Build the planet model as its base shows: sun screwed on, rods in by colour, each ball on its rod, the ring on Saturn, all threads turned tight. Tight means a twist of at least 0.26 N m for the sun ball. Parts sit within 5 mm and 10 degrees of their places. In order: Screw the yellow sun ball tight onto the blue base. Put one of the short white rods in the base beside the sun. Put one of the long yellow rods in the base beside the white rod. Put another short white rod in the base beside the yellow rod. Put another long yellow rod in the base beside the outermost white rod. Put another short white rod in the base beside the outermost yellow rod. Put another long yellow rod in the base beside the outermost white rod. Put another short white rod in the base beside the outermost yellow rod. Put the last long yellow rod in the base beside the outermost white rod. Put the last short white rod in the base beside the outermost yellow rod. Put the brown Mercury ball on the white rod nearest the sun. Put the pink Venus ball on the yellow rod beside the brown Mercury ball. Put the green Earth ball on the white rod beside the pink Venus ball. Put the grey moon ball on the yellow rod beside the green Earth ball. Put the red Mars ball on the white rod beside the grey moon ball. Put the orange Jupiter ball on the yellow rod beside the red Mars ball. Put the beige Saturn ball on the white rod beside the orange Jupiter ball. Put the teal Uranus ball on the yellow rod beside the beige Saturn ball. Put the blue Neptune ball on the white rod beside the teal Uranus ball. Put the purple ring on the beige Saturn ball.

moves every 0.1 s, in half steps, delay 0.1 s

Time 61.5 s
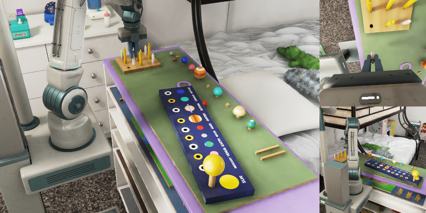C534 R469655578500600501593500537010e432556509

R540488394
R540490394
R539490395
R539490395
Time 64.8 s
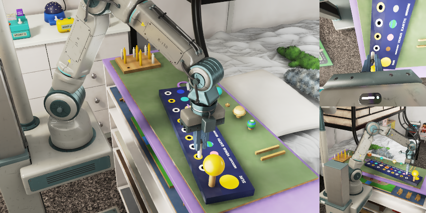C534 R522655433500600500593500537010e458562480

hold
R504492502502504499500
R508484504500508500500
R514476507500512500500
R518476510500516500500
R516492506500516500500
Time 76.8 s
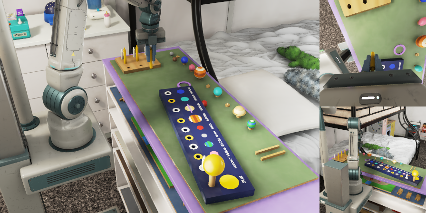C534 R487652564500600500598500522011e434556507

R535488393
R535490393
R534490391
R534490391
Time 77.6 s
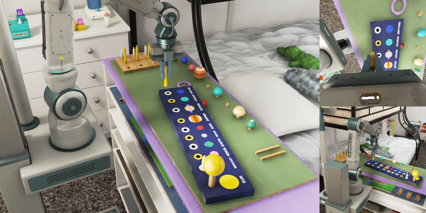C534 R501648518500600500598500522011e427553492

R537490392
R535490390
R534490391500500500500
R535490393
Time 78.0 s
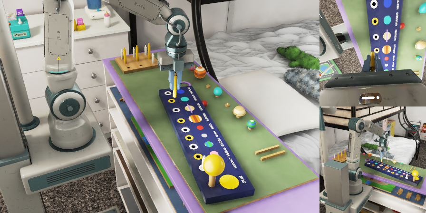C534 R509646496500600500598500522011e428553489

R535490393
R537492392
R535496390
R535502390
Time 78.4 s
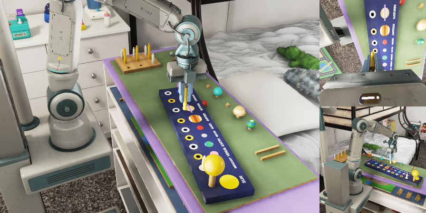C534 R516644473500600500598500522011e434554489

R535512393
R531522398
R525538419
R517548443
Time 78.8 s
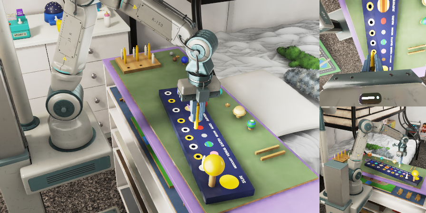C534 R522647452499600500598501522011e447557487

R510544472
R503532491
R498516501
hold
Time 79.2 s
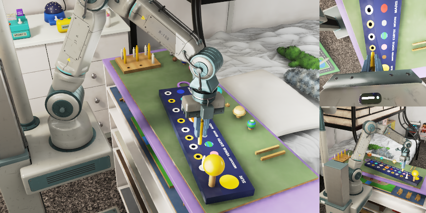C534 R524655446499600500598501522011e454560485

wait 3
R500500500
hold
hold
R500512500
R500526500
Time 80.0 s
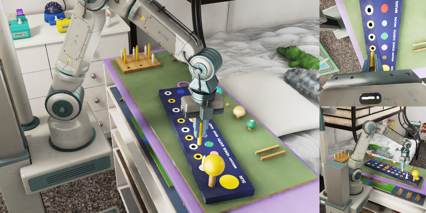C534 R524655446500600500598500522011e454560485

R501544502
R501556502
R498554501
R497542499
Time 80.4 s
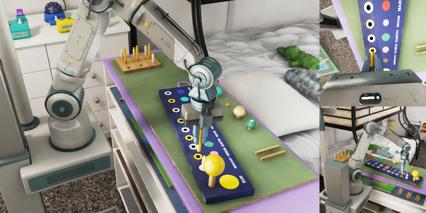C534 R524663447500600500598500522011e458562485

R497532499
R500528500
R500528500
R500526500
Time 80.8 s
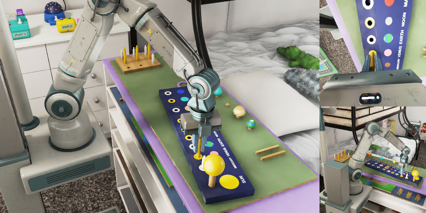C534 R524671446500600500598500522011e462564485

R500518500
hold
hold
R500508500
R500502500
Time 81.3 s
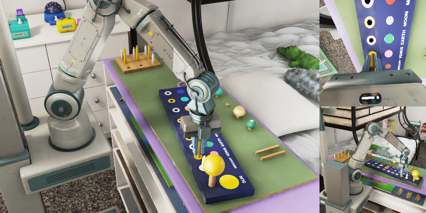C534 R524672446500600500598500522011e463564485

hold
R500502500500500500518
hold
hold
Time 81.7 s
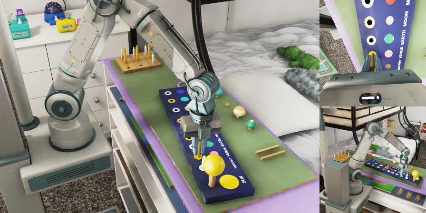C534 R524672446500600500598500522011e462564485

hold
hold
hold
R501488502
R501474502
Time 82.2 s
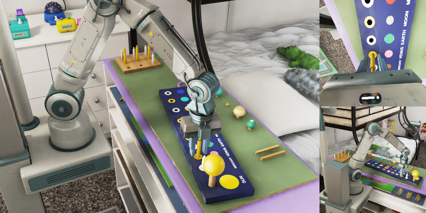C534 R524672446500600500598500522029e462564485

R501452502
R499432503
R497410509
R494398520
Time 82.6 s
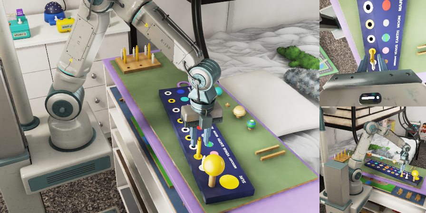C534 R524661447500600500598500522029e458562485

R494400538
R489410553
R483436576
R480460593
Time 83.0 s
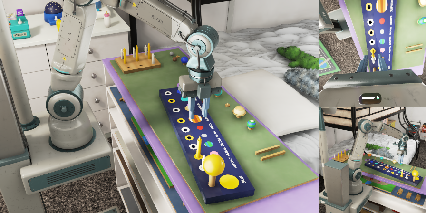C534 R522641456500600500598500522029e446557487

R477486604
R477502606
R476508609
R476508609
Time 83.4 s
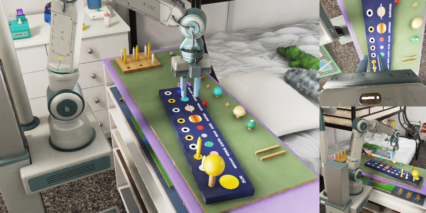C534 R517639477500600500598500522029e435554489

R475508608
R475508608
R475506608
R475508608
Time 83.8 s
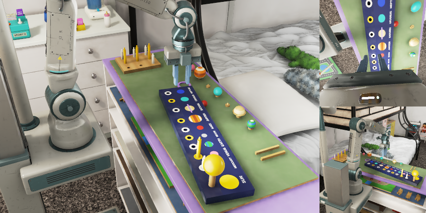C534 R512640500500600500598500522029e430554490

R477508606
R478508608
R476508609
R475508608
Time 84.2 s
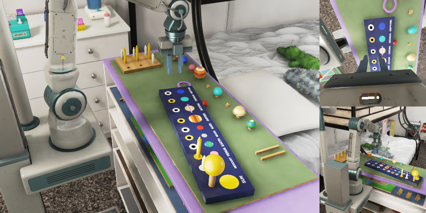C534 R508642522500600500598500522029e430554493

R477506606
R477508606
R478508608
R475508608
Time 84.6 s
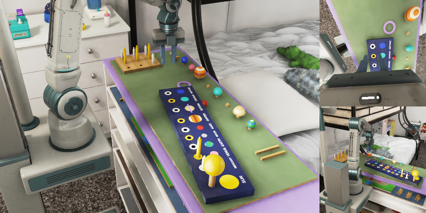C534 R503644545500600500598500522029e433555499

R475508608
R477508606
R477508606
R477508606
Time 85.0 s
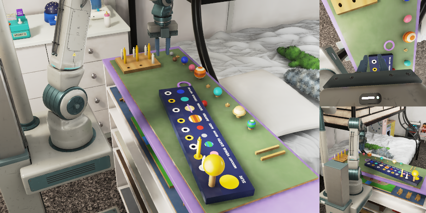C534 R498645567500600500598500522029e438557509

R475508608
R476508609
R476510609
R477514606
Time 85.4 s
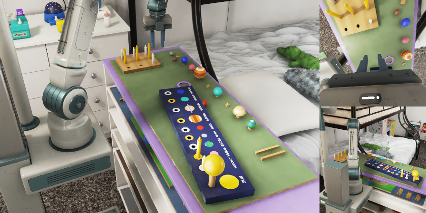C534 R493647590500600500598500522029e442562521

R478526601
R480540590
R486556567
R490562540
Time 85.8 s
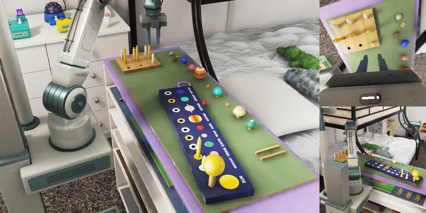C534 R489653610500600500598500522029e445571536

R497552517
R498534504
R500516500
hold
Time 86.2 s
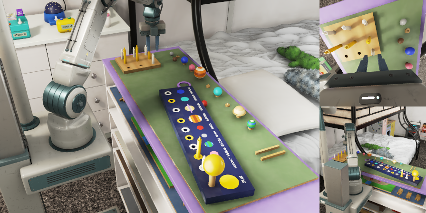C534 R488662614500600500598500522029e447575541

hold
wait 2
R501508497
R501522497
R502540499
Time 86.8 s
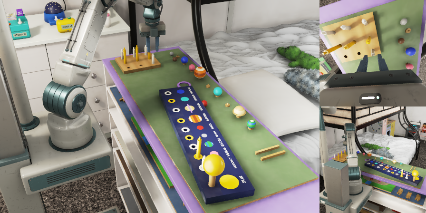C534 R488664614500600500598499522029e447575541

R502550499
R500544500
R499530498
R500514500
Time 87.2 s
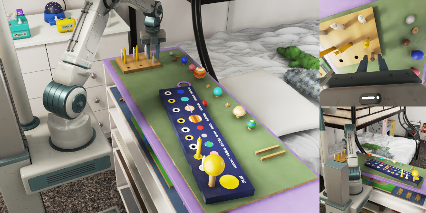C534 R488672614500600500598500522029e448578544

hold
hold
R500498500500500500471
hold
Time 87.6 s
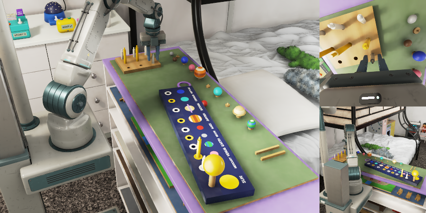C534 R488674614500600500598500522028e449578544

hold
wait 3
R499490498
R501476497
R502454492
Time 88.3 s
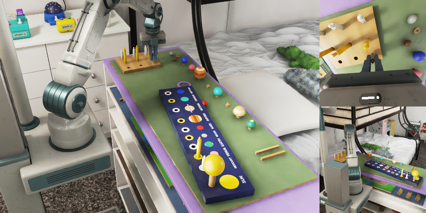C534 R488674614500600500598500522011e448578544

R504440481
R510434453
R517440424
R522452402
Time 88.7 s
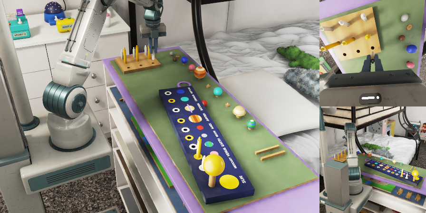C534 R489663609501600500598499522011e446573538

R525464392
R524474391
R524480391
R525484390
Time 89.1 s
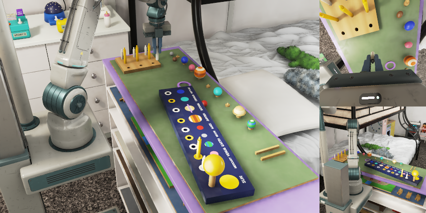C534 R494654588500600501598499522011e443564523

R524488388
R524488388
R524488388
R525488390
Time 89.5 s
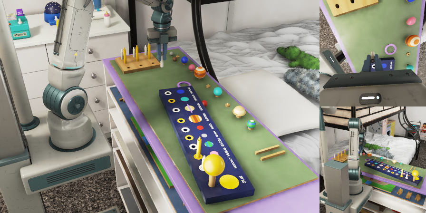C534 R499652565500600501598500522011e439558510

R525488390
R525488390
R524488388
R524488388
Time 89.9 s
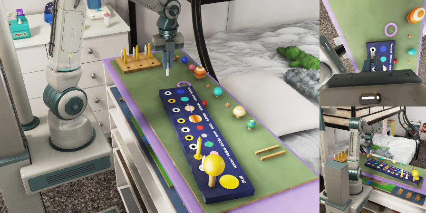C534 R503649544500600501598500522011e434555500

R525488390
R525488390
R525488390
R524490388
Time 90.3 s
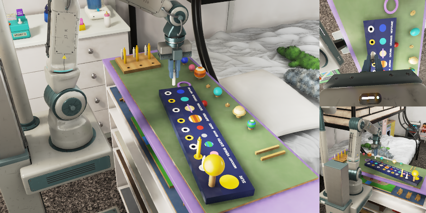C534 R508647521500600501598500522011e431554494

R524490388
R525490390
R525490390
R527494389
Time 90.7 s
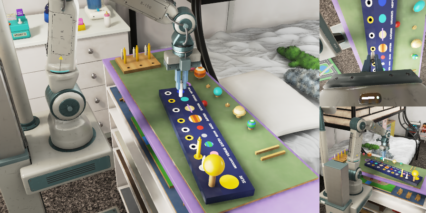C534 R514645495500600500598500522011e432554491

R526500387
R525510390
R523522394
R518538414
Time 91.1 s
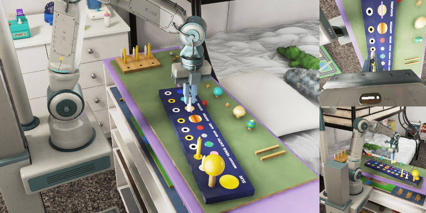C534 R519644472500600500598500522011e439555489

R514548441
R507544471
R502532492
R498516501
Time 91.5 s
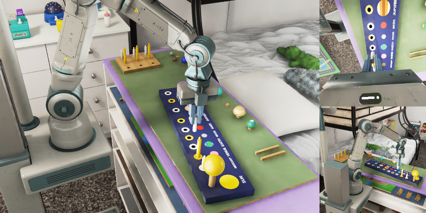C534 R522653458500600500598500522011e448558488

R498506501
hold
hold
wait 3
R500510500
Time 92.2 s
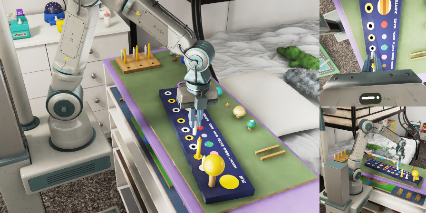C534 R521655458500600500598500522011e449558488

R500524500
R498544501
R497556499
R497552499
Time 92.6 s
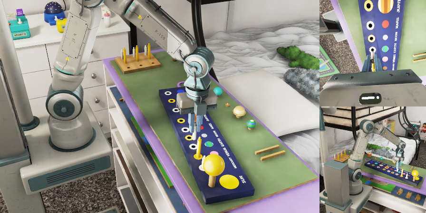C534 R521662458500600500598500522011e451559488

R500540500
R500532500
R500530500
R500528500
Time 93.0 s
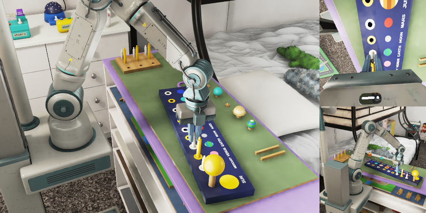C534 R521670458500600500598500522011e456561488

R500526500
hold
R498512501
hold
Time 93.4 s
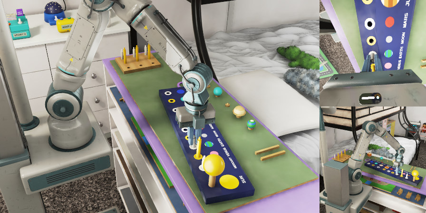C534 R521672458501600500598500522011e458562488

hold
R500506500
R500502500
R500500500
R500500500500500500519
hold
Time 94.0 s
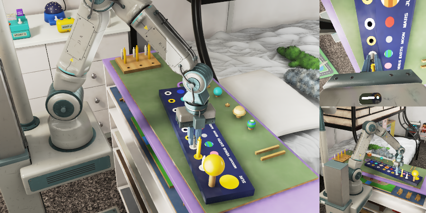C534 R521672458500600500598500522011e457562488

hold
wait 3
R500488500
R499474503
R496450508
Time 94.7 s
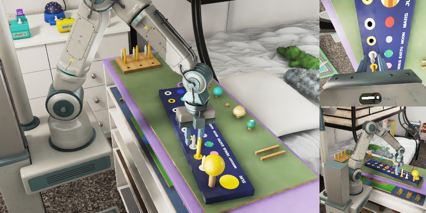C534 R521672458500600500598500522030e457561488

R493432519
R484420542
R473422564
R463436582
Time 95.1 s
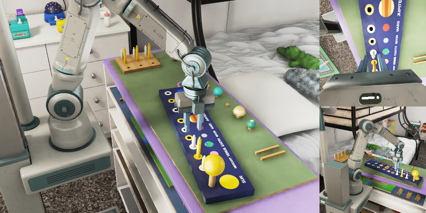C534 R520659462500600500598500522030e447558489

R458452592
R458468600
R456478604
R455486606
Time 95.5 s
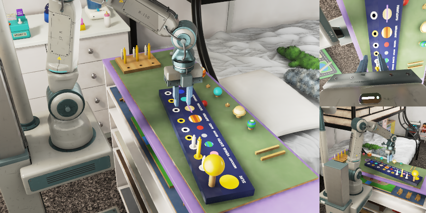C534 R512648481501600500598499522030e432554489

R456492604
R454494605
R454496605
R455496606
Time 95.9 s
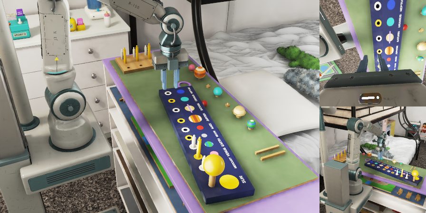C534 R504646500501600500598499522030e423553488

R457496605
R454494605
R454494605
R454494605
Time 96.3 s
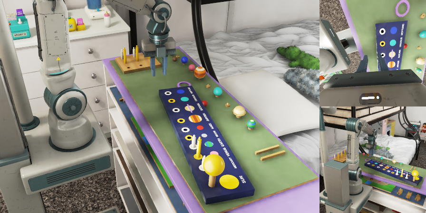C534 R493645525500600500598500522030e421553488

R457496605
R457496605
R455496606
R454496605
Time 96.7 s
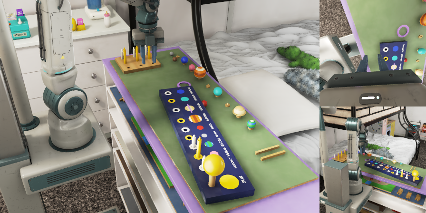C534 R484644547501600500598499522030e423553493

R454496605
R456496604
R457496605
R457496605
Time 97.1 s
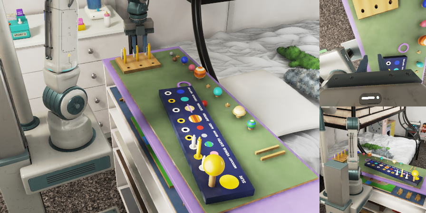C534 R474643569501600500598500522030e427554501

R454498605
R454502605
R456508604
R457516602
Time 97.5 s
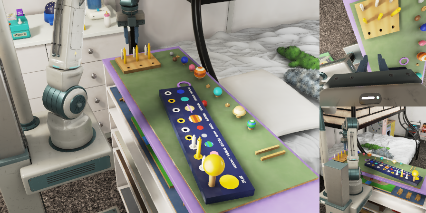C534 R465642591501600500598499522030e432558514

R457526598501500502500
R465542578
R477552556
R490546528
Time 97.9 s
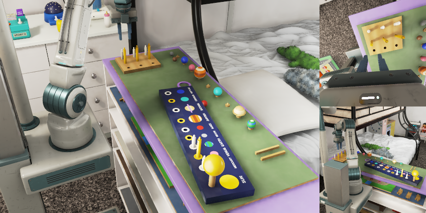C534 R457648611500600500598500522030e436564529

R497532509
R501516497
hold
R502500499
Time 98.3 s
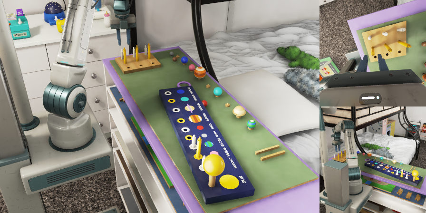C534 R455655615500600500598500522030e437567534

R500500500
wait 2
R500510500
R500522500
R500544500
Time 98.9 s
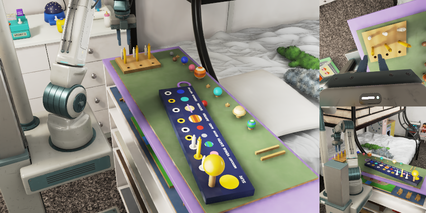C534 R455656615500600500598500522030e437567534

R500560500
R500568500
R500564500
R500548500
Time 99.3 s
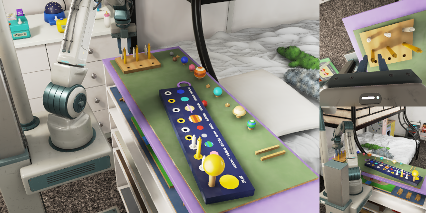C534 R455667615500600500598500522030e438570538

R499530498
R500512500
R499504498
hold
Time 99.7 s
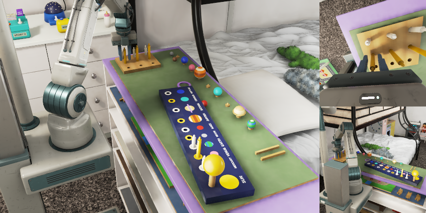C534 R455674615500600500598500522030e439572540

R500500500500500500471
hold
hold
hold
